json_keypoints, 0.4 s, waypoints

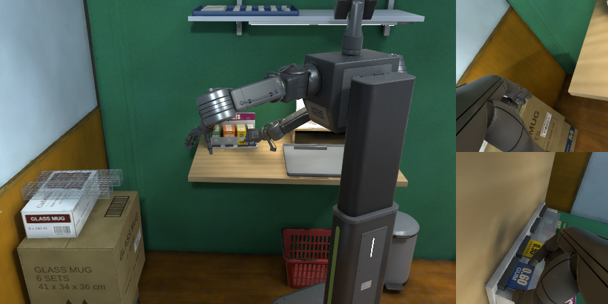R 636 55 41, 78 -33 -53, 40 92 1, 20, tips 13 16 104, 13 61 105, 5 37 56, -8 35 50, -18 34 45. L 342 430 181, 0 0 -100, -90 -43 0, 81, tips 13 10 103, 18 -89 104, 3 -90 105, -11 -90 102, -24 -88 86. Base. Camera -1027 942 802, 83 -38 -40, -42 -91 0
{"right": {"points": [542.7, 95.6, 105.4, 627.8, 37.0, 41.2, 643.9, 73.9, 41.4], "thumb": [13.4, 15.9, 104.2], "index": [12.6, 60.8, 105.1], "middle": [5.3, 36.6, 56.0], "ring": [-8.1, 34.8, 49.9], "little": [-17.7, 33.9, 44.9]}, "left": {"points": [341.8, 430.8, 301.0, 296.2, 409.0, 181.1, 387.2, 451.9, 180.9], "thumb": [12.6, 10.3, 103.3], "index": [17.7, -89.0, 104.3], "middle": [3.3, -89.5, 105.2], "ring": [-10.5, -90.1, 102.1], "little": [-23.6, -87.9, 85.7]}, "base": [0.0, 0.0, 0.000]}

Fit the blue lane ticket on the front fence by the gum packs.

{"right": {"points": [544.0, 94.5, 104.7, 627.5, 32.1, 40.4, 647.0, 77.0, 40.7], "thumb": [12.6, 6.8, 104.1], "middle": [5.3, 36.6, 56.7], "ring": [-8.1, 34.9, 49.8], "little": [-17.1, 34.1, 45.6]}, "left": {"points": [342.3, 430.7, 300.9, 296.6, 408.9, 181.0, 387.6, 451.9, 180.8]}}
